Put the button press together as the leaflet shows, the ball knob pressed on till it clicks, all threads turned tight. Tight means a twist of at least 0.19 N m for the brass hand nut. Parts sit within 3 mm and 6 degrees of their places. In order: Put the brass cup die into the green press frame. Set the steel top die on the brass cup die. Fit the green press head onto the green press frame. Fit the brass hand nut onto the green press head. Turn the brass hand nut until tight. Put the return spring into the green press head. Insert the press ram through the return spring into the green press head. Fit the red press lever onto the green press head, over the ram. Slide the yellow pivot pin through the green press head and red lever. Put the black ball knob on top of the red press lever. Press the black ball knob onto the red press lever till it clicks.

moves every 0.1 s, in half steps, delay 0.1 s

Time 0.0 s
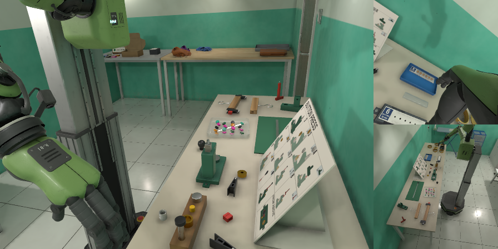C524 R461569321500600500591500458096t515488623i521606624m504606625r487607622e404475373

hold
Rm500498500
Ri498500500m500481499r500489501
Ri496500500m500456485r500458494
Ri495500500m502444462r502436467
Rm502457456r503448447
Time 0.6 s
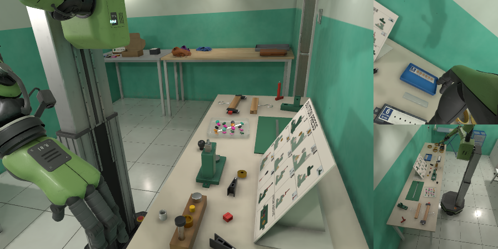C524 R461569321500600500591500458087t515488623i518605624m504574618r487579621e404475373

Ri498500500m502481467r502476456
Rr501495477
Rm500499493r500499493
Rt500501500i499499500m500500496r500500495
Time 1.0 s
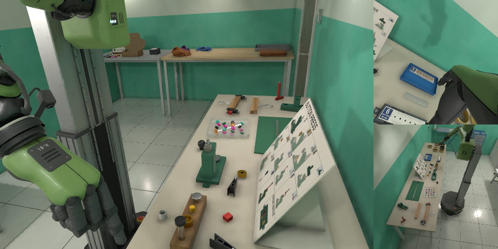C524 R461569321500600500591500458072t515488623i516605624m506544578r490540571e404475373

R494504501498498500500t500509501i499491501
R486508501496498498500t500512501i500489501
R474520503492496497500t500515501i500485501
R462530506483492496500t500513500i500487500
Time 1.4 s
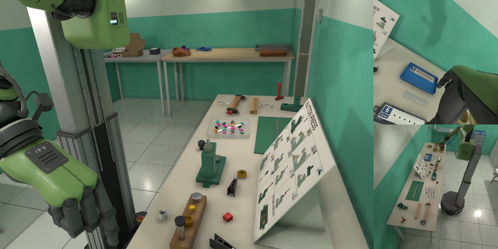C524 R459571321501600497591498459054t515500624i515593625m506544575r490540566e400477373

R457540509479490496500t500513500i500487500
R459542510477488496500t500503500i500498500
R465542514476488498500t500517499i501486499m500500498r500500498
R474540517476490500500t500504500i500495500m500500499r500500499
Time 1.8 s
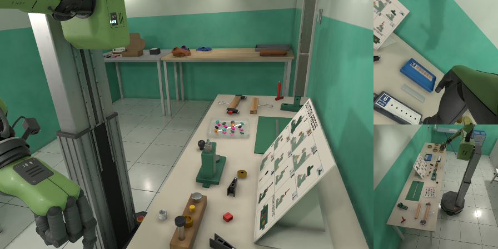C524 R450580322504598481594490468037t515511624i515582625m506544574r490540566e387487375

R480536522474490503500t500504500i500496500
R486534524474490503500t501509499i501491499
R493530525474490505500t500499500i500501500r500500501
R499528526475490507500m500500501
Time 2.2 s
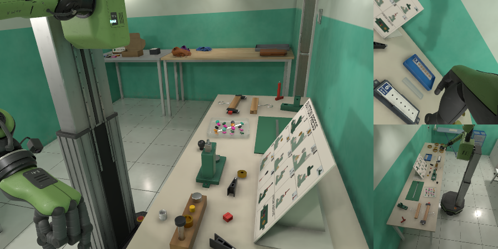C524 R447587326504593464596487477022t516521624i516572625m506544574r490540566e377497379

R505522528475490507500
R511518531475490507500
R515512533475490509500
R521508532475490509500
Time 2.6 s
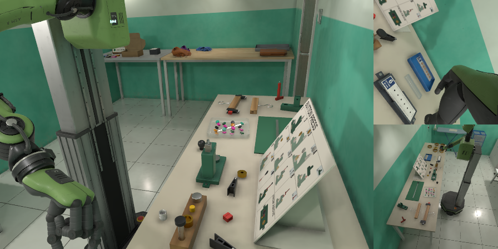C524 R449591331503586450598488485030t515515624i515578625m506544575r490540566e372505383

R528502533477490508500
R532496533479490508500
R529492527483490508500
R522492520486494505500
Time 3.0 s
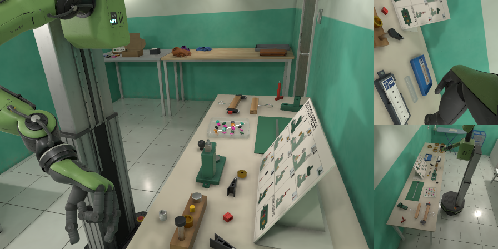C524 R455590338502576435600493494030t515515624i515578625m506544575r490540566e369518389

R513496511492496503500
hold
hold
hold
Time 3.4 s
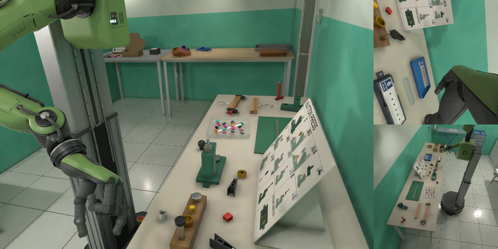C524 R456589339502574433600494496030t515515624i515578625m506544575r490540566e369521390

B497500504
B490500515
B481499530
R498496504 B471499545
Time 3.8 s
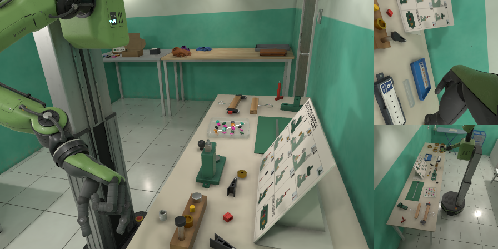C524 R460590342505574433600494501030t515515624i515578625m506544575r490540566e370521390

B463498556
B456497566
R498498502 B452497573
B451497574
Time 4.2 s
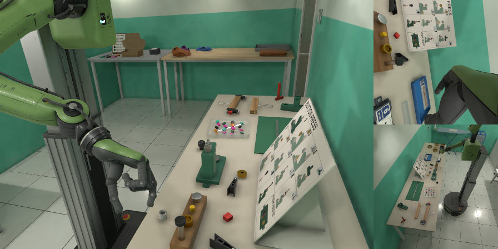C524 R472589360517574435598494519030t515515624i515578625m506544575r490540566e375521390

R500500500 B451497575
B453497573
B457497566
B463498556
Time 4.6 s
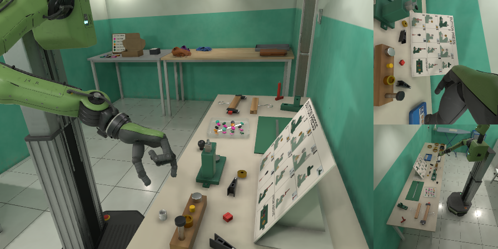C524 R482589382530574440592494539030t515515624i515578625m506544575r490540566e381521391

B471498543
B480499529
R504502498 B490499515
R504502498
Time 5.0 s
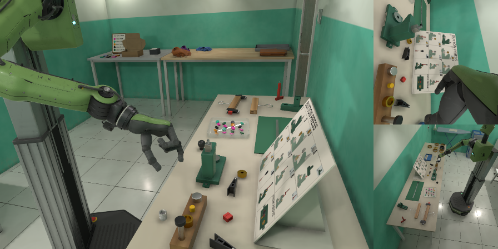C524 R484589393536574443588494547030t515515624i515578625m506544575r490540566e383521392

hold
hold
R498500500
hold
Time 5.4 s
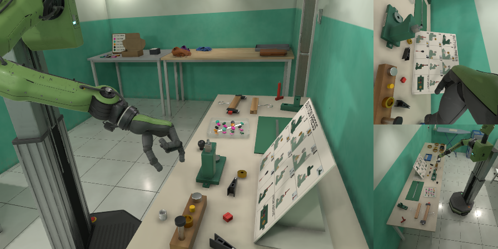C524 R485589392536574443588494547030t515515624i515578625m506544575r490540566e383521392

hold
hold
R500510502 B500500500
R498524502502498498500
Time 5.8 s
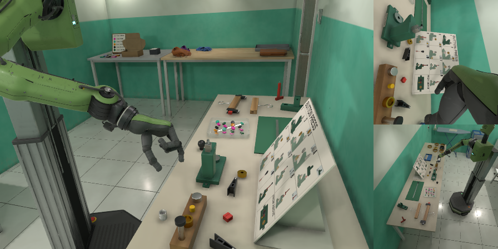C524 R485590392536574443588494548030t515515624i515578625m506544575r490540566e383521392

R498546502502498496500
R500564500499500494500
R506578499496508496500
R514582497492512501500
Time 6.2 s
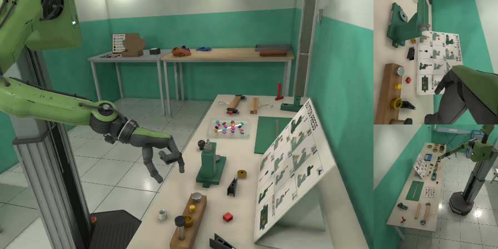C524 R485602392537573442588492546030t515515624i515578625m506544575r490540566e380538402

R520582500490512505500
R524578502491510509500
R521558504495508509500
R515536505496504504500
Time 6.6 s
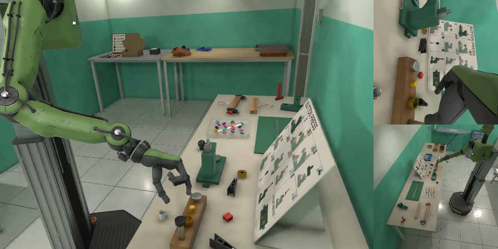C524 R488617392530571436591498540030t515515624i515578625m506544575r490540566e384552414

R506516503498500502500
R500506502
R498500500
hold
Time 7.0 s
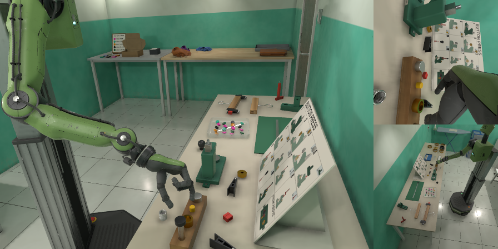C524 R490620392528571435592500540030t515515624i515578625m506544575r490540566e388556419

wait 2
R502506498
R506514495500502500500
R509522491
R511526489500502500500
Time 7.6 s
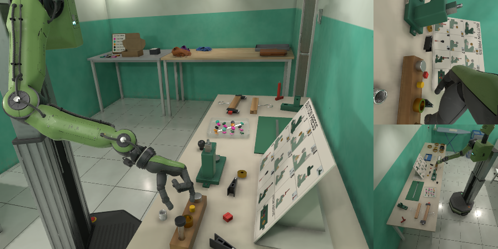C524 R490622392528571435592500539030t515515624i515578625m506544575r490540566e390557420

R509528489
R509526489500502500500
R507526487500502500500
R507524487500502500500
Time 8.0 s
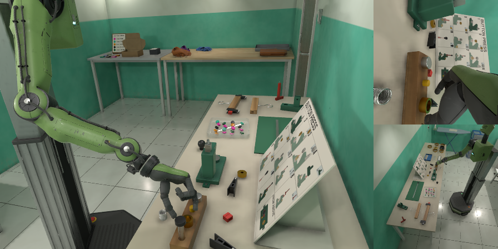C524 R492628389527571435593500538030t515515624i515578625m506544575r490540566e395558424

R505520491
R503514494500502500500
R502508498
hold
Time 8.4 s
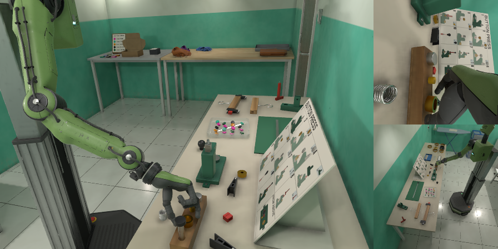C524 R493632387526571434593500537030t515515624i515578625m506544575r490540566e398559425

R500500500
hold
Rt500504500i500496500
Rt500505500
Rt500505500i500496500
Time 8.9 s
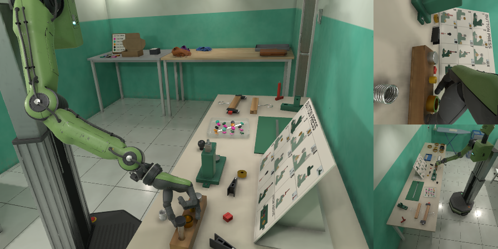C524 R493632387526571434593500537027t515518624i516575625m506544575r490540566e398559426

Rt500504500i500496500
Rt500504500i500496500
Ri500496500
Rt499504500i499496500
Rt499504500i499496500
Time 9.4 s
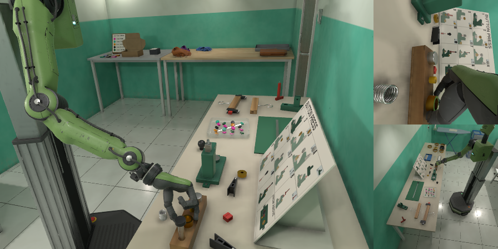C524 R493632387526571434593500537020t515522624i516571625m506544575r490540566e398559426

Rt500504500i500496500
Rt500499500i500495500
Rt500503499i500496499m500500499
Rt501509498i501492498m500500497r500500498
Rt502516496i502488496r500500497
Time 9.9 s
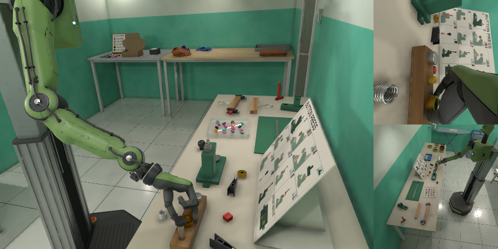C524 R493632387526571434593500537017t515523624i515567626m506544574r490540566e398559426

Rm500500497
Rt501515497i502487497m500500497r500500497
Rm500500497r500500497
Rm500500497
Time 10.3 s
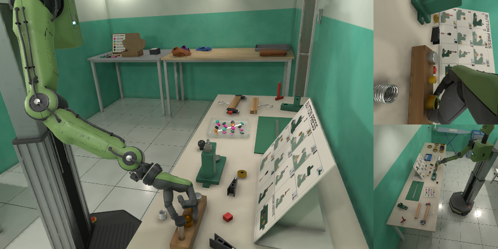C524 R493632387526571434593500537015t515526624i516567625m506544570r490540563e398559426

Rm500500497r500500497
hold
R500498500i501487496m500500497r500501497
R500488500
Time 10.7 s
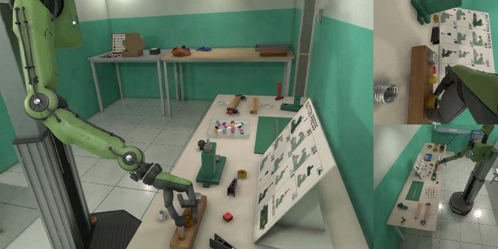C524 R493632387526571434593500537014t515526624i516567625m506544567r490540559e398559425

R500476500m500500497r500501498
R500464502500502500500
R505454506m500501498r500501498
R526444517501498494500
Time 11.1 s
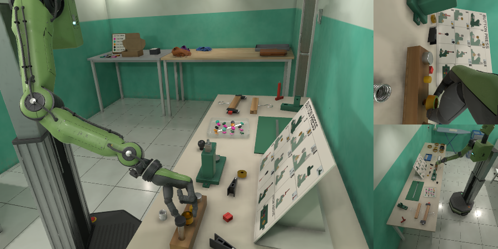C524 R493628387526571434593500536014t515526624i515567625m506544564r490542557e396558423

R549438531501496488500
R567438547502492484500
R570442559502490482500
R569446567502488482500
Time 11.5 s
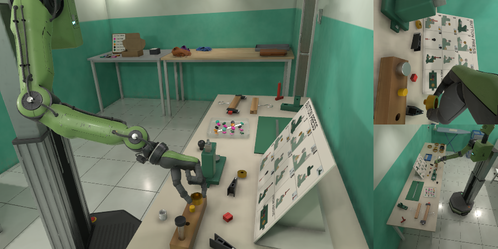C524 R502615393533569436592493539015t515526624i515567625m506545563r490542556e397557422

R566448572502488484500
R561452580502488484500
R555456585502488484500
R549460589503486486500
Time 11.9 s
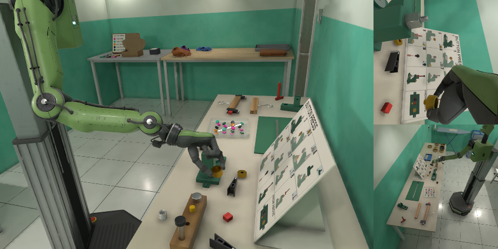C524 R518603410548565441586480547015t515526624i515567625m506545563r490542556e404561431

R546466594503486486500
R539472601503486488500
R529478606503486490500
R521484608501486492500
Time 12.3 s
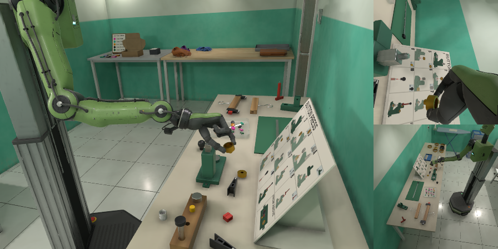C524 R527597428558561446580472553015t515526624i515567625m506545563r490542556e408564439

R515490609501486494500
R508498612502488496500
R498506613502488498500
R487516612502488500500
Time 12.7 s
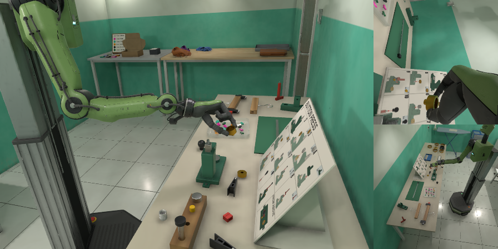C524 R531595453566559453572467561015t515526624i515567625m506545563r490542556e409569457

R479524611502488502500
R471532606500488504500
R464542598498488504500t500514496r500501500
R454556583497490506500
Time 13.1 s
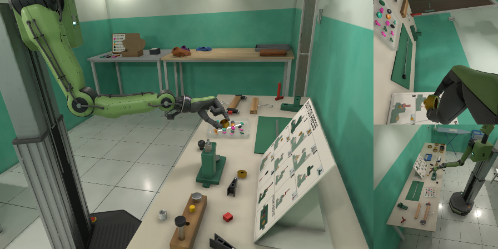C524 R528599473569560458568468566015t515526624i515567625m506545563r490542556e407571468

R450568563493490509500
R454578521489494507500
R465580477486496501500
R486568439486500497500
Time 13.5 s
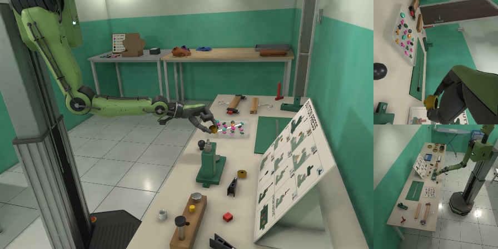C524 R517615484568561459565476572015t515526624i515567625m506545563r490543556e399572475

R505548427487502495500
R511536447491502495500
R504534477
R502528498
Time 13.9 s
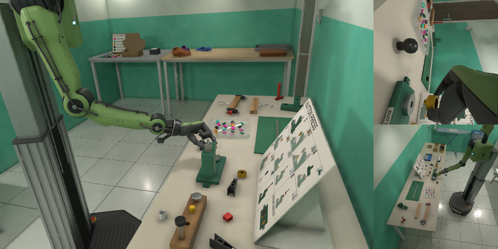C524 R517625473570555454565479573015t515526624i515567625m506545563r490543556e402572469

R500520500
R500512500
hold
hold
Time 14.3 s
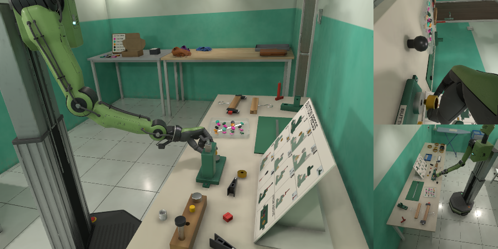C524 R517629472570555454565479573015t515526624i515567625m506545563r490543556e405571469

hold
R500502500
R502504498498500498500
R502506498
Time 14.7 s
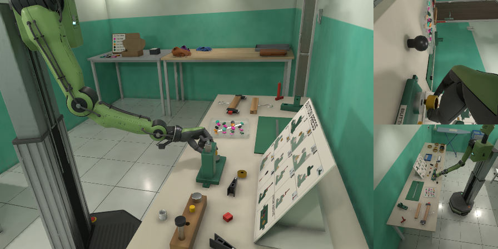C524 R517630472570555454565479573015t515526624i515567625m506545563r490543556e406571469

R500508500
R498506500
R496504500
R496500500500500502500
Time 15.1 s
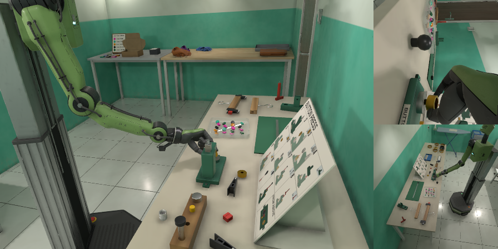C524 R518631472570554454564480574015t515526624i515567625m506545563r490543556e406571469

R496500500499500506500
R502500500498500516500
R508500501497502526500
R512500501497502532500t499513497i503486496
